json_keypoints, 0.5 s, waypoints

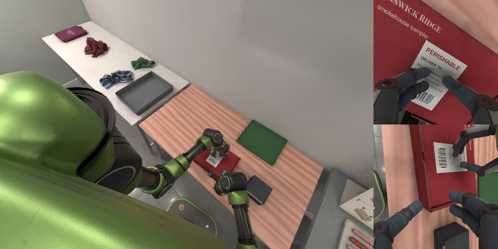R 363 -13 163, 52 15 -84, 85 -11 51, 40, tips 0 -29 146, 12 28 147, -12 28 147. L 499 61 106, 0 0 -100, 35 -94 0, 18, tips 0 19 146, 12 -17 147, -12 -17 146. Base. Camera 93 38 1004, 46 30 -84, 54 -84 0
{"right": {"points": [299.9, -30.5, 263.2, 337.4, -9.6, 147.2, 388.4, -16.1, 178.0], "thumb": [0.0, -28.9, 145.7], "index": [11.5, 28.2, 146.9], "middle": [-11.5, 27.9, 146.9]}, "left": {"points": [498.9, 60.7, 225.8, 505.5, 42.5, 105.8, 492.2, 78.6, 105.8], "thumb": [0.0, 18.7, 146.0], "index": [11.5, -17.0, 147.0], "middle": [-11.5, -16.9, 146.3]}, "base": [0.0, 0.0, 0.000]}

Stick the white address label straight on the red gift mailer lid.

{"right": {"points": [299.6, -30.9, 262.4, 336.8, -10.0, 146.3, 388.3, -16.6, 177.4], "thumb": [0.0, -29.4, 145.6], "index": [11.5, 28.3, 146.8], "middle": [-11.5, 28.5, 146.8]}, "left": {"points": [483.5, 63.0, 221.8, 490.0, 44.5, 101.9, 476.7, 80.6, 101.8], "thumb": [0.0, 17.8, 144.9], "index": [11.5, -16.9, 146.2], "middle": [-11.5, -17.2, 146.4]}, "base": [0.7, -0.4, 0.000]}
